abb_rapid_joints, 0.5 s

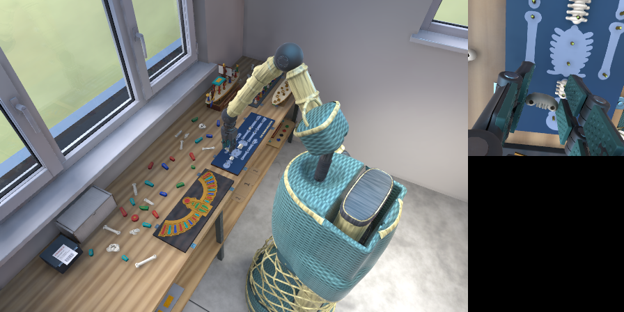R joints 146 1 9 117 -13 -29 105, 653 -155 79, 1 0 -100, -100 -4 -1, 37. Torso joints 522. Base. Camera -178 785 1348, 44 -52 -73, -76 -65 1
MoveAbsJ [145.7,1.4,9.0,117.3,-13.0,-28.7,105.5], vmax, fine, tool0;
g_MoveTo 36.6;
Set_torso [522.1];
Set_base [0.0,0.0,0.0];

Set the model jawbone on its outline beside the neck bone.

MoveAbsJ [145.4,0.3,11.4,121.5,-15.9,-24.8,101.9], vmax, fine, tool0;
g_MoveTo 34.1;
